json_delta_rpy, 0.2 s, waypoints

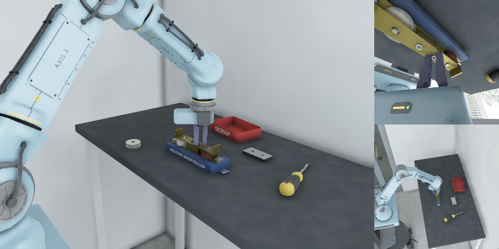R 588 60 63, 0 1 -100, 80 -59 -1, 10. Base. Camera 9 -577 412, 60 73 -33, 77 -63 1

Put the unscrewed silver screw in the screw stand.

{"arm": {"position": {"x": 0.8, "y": 2.1, "z": 1.0}, "rotation": {"roll": 0.0, "pitch": 0.0, "yaw": 29.0}, "grip": 0.00}, "base": {"forward": -0.2, "left": 0.0, "turn_left": 0.0}}
